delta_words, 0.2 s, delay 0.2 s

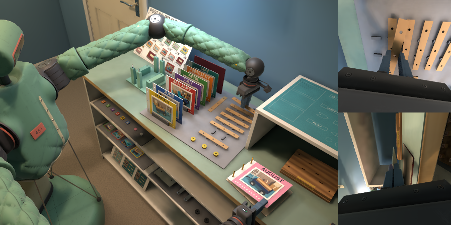R 342 900 519, 79 0 61, 11 98 -14, 1. L 373 873 1027, 1 100 0, -79 0 -61, 19. Base. Camera 1758, 1 67 74, 100 -1 0

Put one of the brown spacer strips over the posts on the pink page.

R down 3 near 2 tipaway 0 open 24 L left 63 up 2 near 69 cw 17 close 19 B500500500
